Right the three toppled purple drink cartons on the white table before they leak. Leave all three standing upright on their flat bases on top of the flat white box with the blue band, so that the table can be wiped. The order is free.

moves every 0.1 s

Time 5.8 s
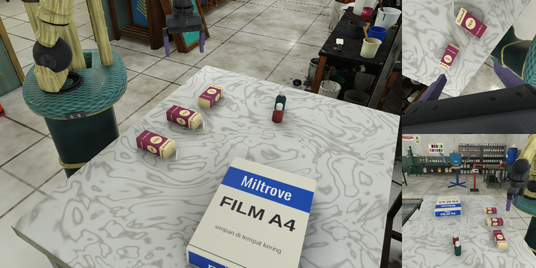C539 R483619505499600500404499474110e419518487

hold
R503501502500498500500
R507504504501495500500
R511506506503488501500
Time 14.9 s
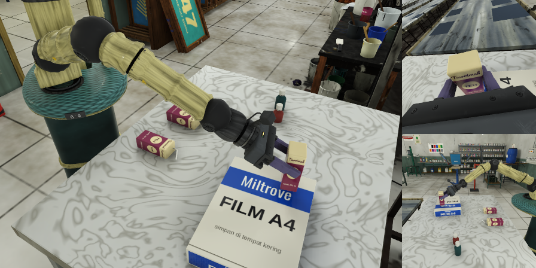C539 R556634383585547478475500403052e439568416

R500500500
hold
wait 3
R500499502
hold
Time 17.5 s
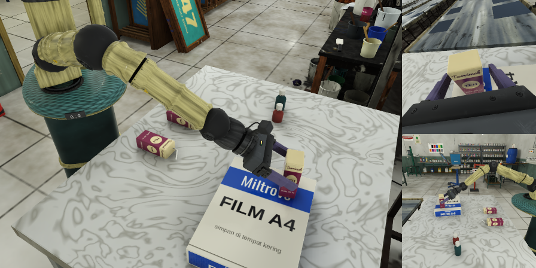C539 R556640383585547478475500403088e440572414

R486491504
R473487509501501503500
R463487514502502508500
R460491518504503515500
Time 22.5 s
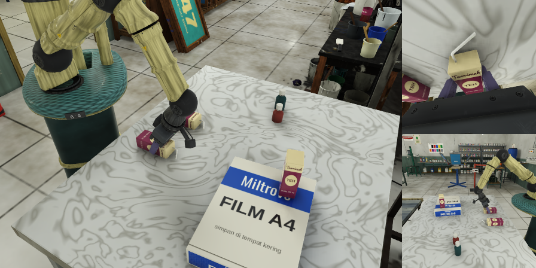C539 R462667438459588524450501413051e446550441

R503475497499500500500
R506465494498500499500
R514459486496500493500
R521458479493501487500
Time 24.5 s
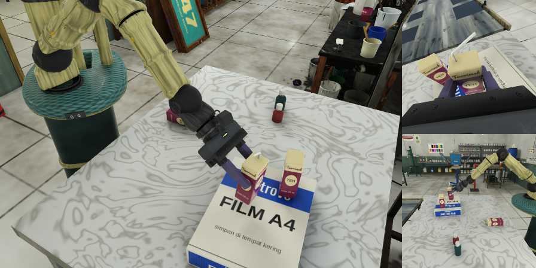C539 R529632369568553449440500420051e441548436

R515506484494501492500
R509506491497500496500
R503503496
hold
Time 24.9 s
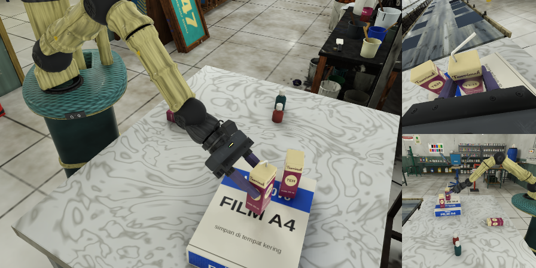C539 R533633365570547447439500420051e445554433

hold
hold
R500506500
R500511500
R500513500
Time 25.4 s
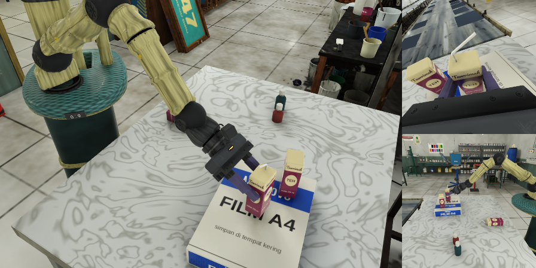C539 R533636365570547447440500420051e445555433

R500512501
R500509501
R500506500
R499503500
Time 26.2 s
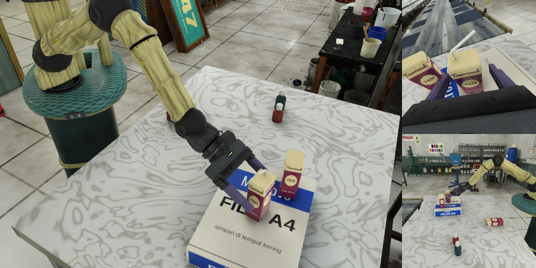C539 R533640365570547447440500420089e447558432

hold
hold
R495496504
R489491510501500501500
R480487521502500503500
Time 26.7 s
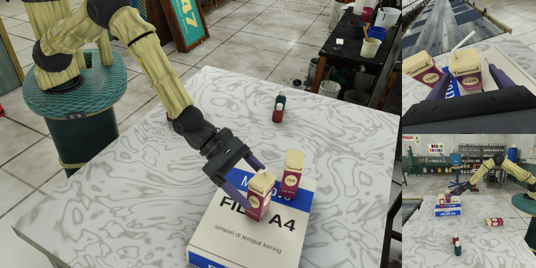C539 R531639367570548447440500420089e445555433

R475486531504499505500
R474491539509498512500
R476497544513498518500
R477502549515498521500
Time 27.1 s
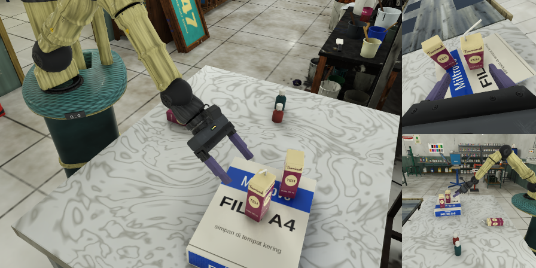C539 R520635383562564455441500419089e438541442

R477505553515498521500
R478506554514498520500
R480507554513498518500
R481508554512498517500
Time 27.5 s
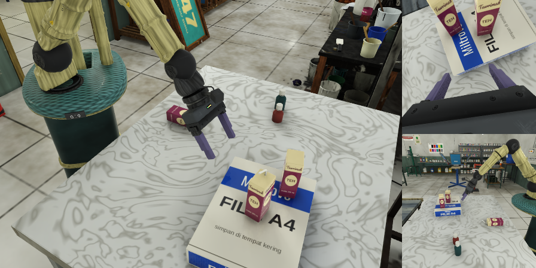C539 R511637405542586471443500418089e436534453

R481509554511498517500
R481510554511498516500
R482510554511498516500
R482511554510498516500
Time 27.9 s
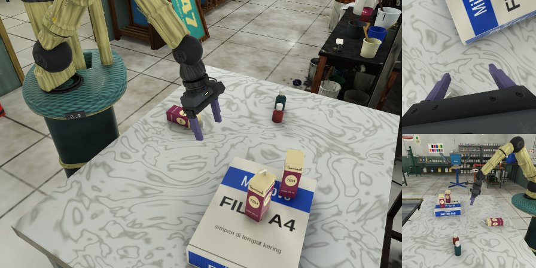C539 R502641428521597487446500416089e437532461

R483512554510498516500
R483513555510498516500
R483513553510498516500
R482514553511498517500
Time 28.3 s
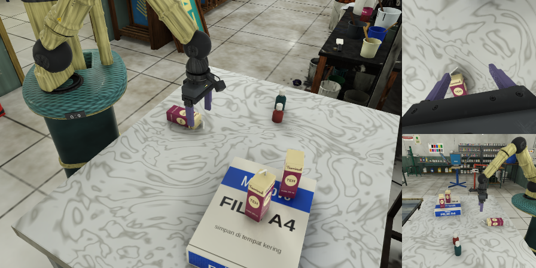C539 R495646450499600501448500415089e441533467

R482515551511498518500
R484515545510499517500
R487515538509499514500
R491514525506499509500
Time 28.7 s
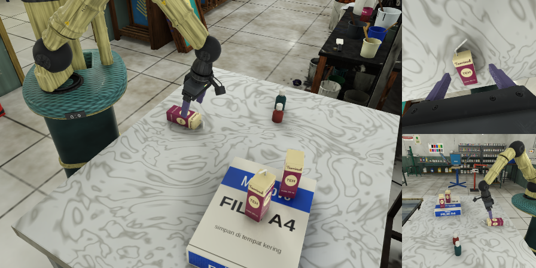C539 R488652470475596515450500414089e448540469

R494511512503499505500
R497506505
hold
hold
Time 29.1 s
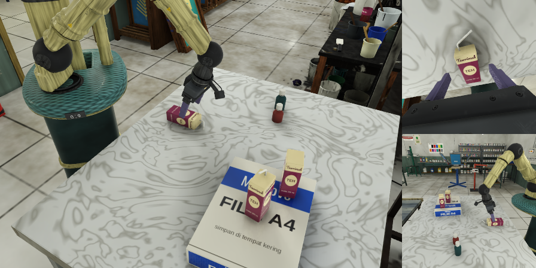C539 R487655473470594517450500413089e451542469

hold
R499506501
R497512503
R496519504
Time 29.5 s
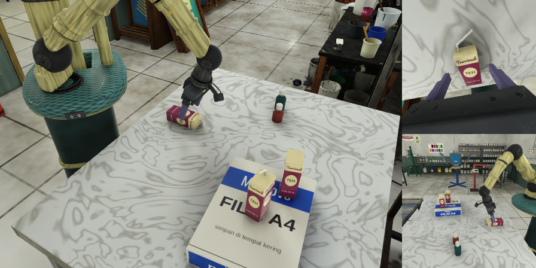C539 R486659474470594517450500413089e452543469

R495521503
R495521502
R496517502
R498512502
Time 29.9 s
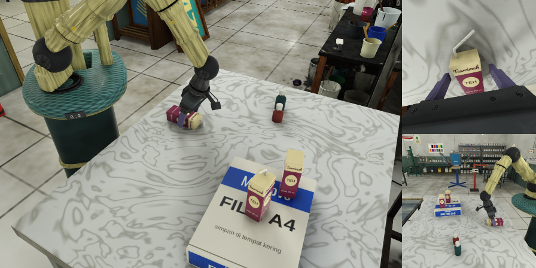C539 R484667475470594517450500413089e455548469

R499507501500500500460
R499504500500500500460
R499502500500500500460
R499501500500500500460
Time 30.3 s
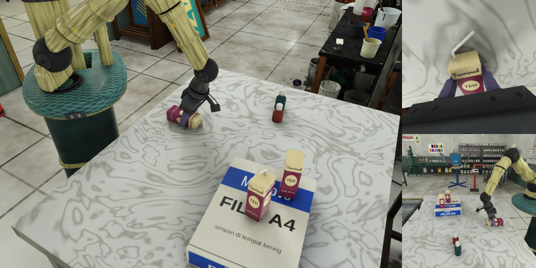C539 R484669475470594517450500413050e456549469

R500500500500500500490
R500500500500500500490
R500500500500500500490
R500500500500500500490
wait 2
R500495500
R500488500
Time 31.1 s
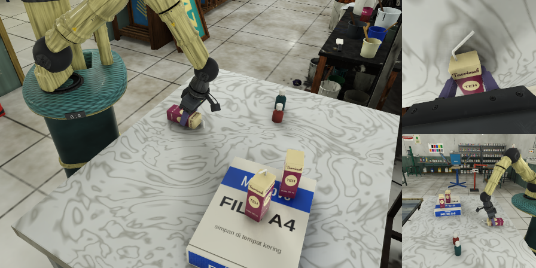C539 R484668475470594517450500413050e456549469

R501476497
R504465493499500498500
R509459484496500493500
R513459476493500488500
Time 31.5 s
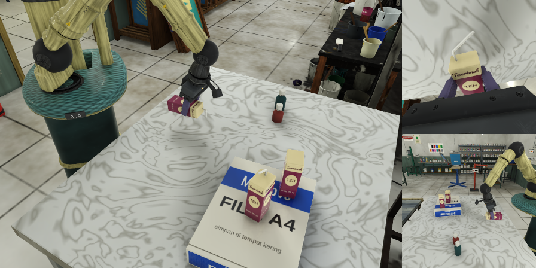C539 R487653470477596513450500413050e449540469

R518462469490500483500
R522467464488500479500
R525471459487500477500
R526475455487501478500
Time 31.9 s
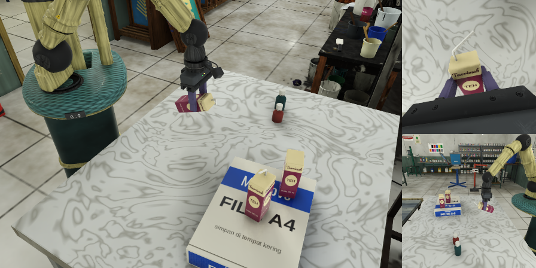C539 R497639454508600496450500413050e436529470

R527480453487501478500
R528484453487500479500
R528486452487500479500
R528488451488500479500
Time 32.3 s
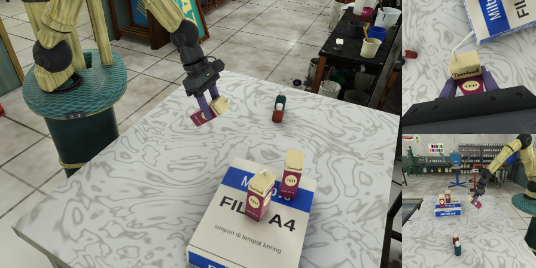C539 R507633436534592480450500413050e432527469

R528491451488501478500
R528493451487501478500
R527496452486501478500
R527498452486500477500
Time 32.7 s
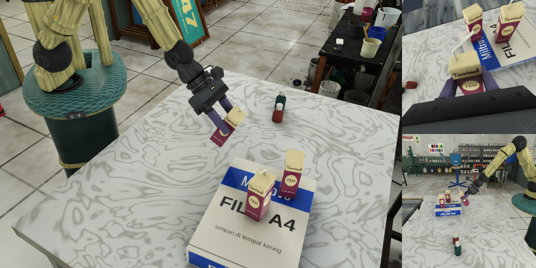C539 R519630416560572465449500414050e437531465

R525500455487500477500e523525479
R522501460487501478500
R518503467489501481500
R514505473492500486500
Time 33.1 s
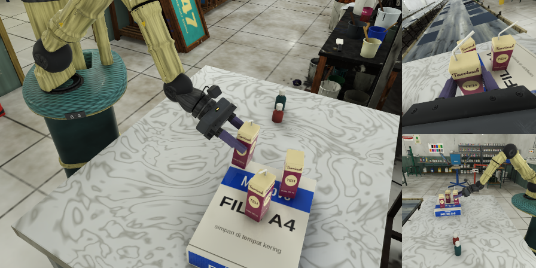C539 R529630399578543454449500414050e447542456

R510506481495500491500
R505505489
R502502496499500499500
hold
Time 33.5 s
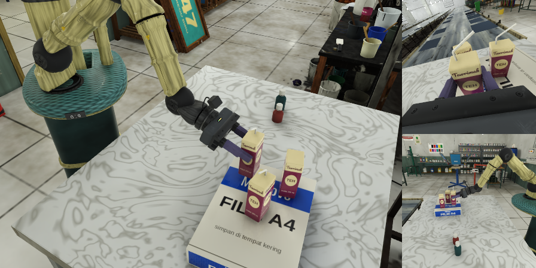C539 R531632393581534453449500414050e450548452

R500500500
hold
R500501501
R500505501
R500509500
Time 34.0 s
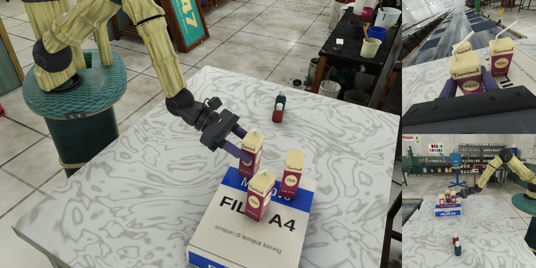C539 R531633393581534453449500414050e451549452

R500512500
R500513500
R500509500
R500505500
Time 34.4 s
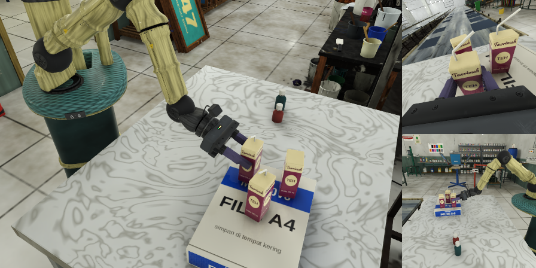C539 R532639393581534453449500414050e453552451

R499503500
R499501500500500500539
hold
R499500501
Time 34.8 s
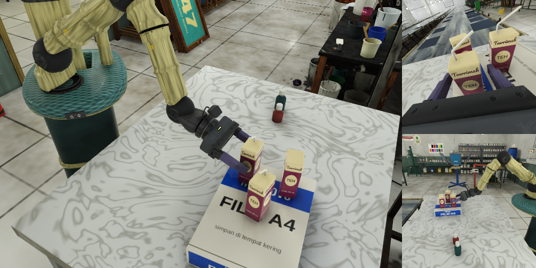C539 R531639393581534453449500414089e454553451

hold
hold
hold
R494496503
R486490507
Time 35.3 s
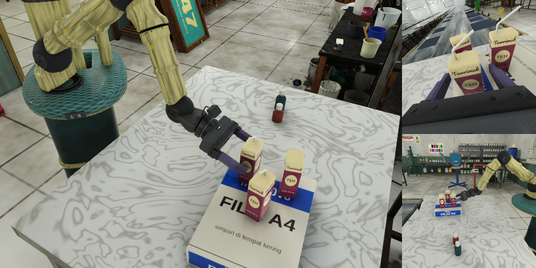C539 R531639393581535453449500414089e453552451

R476481514
R468472519
R465465521
R466461520
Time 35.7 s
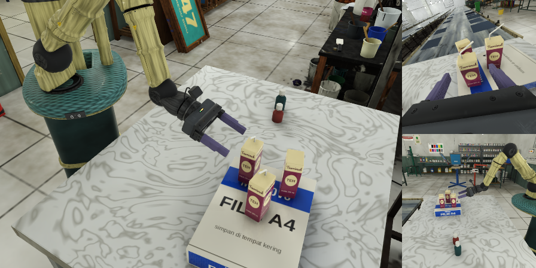C539 R518628401581534453449500414089e443539456

R471462517
R477466513
R485475508
R492484505
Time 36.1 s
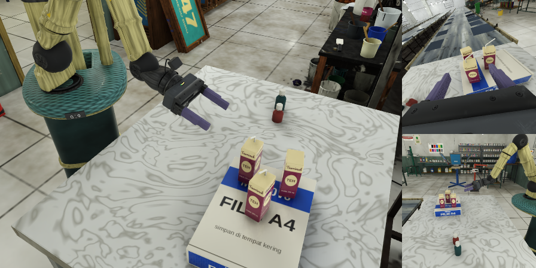C539 R508614406581534453449500414089e430526462

R498492502
hold
R500499500
hold
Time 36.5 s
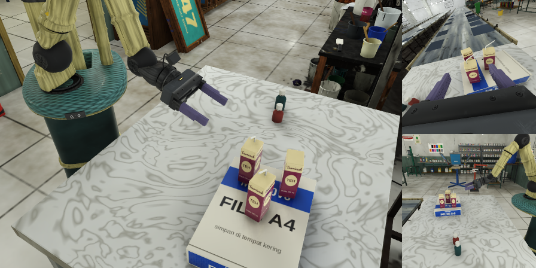C539 R508612407581535453449500414089e428525463

hold
hold
hold
hold
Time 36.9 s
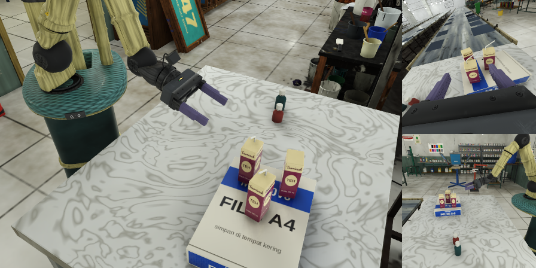C539 R507612407581534453449500414089e428525463

hold
hold
hold
hold
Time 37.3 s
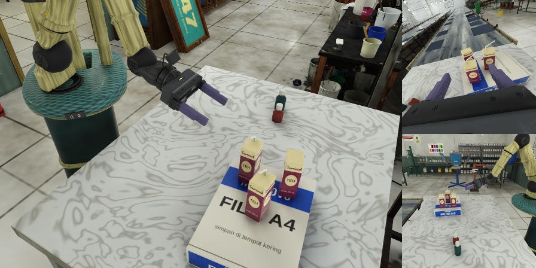C539 R507612407581534453449500414089e428525463

done
